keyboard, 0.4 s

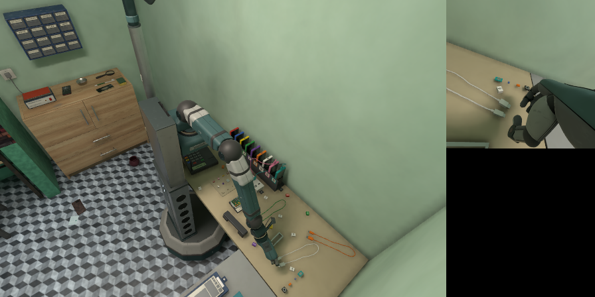R 263 1198 404, 28 96 5, 28 -4 -96, 11, tips 18 28 106, 18 66 108, 7 44 74. Base. Camera 1249, 1 73 69, 100 -1 0

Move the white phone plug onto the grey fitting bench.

> d3 f12 s3 i2 e4 l2 x1
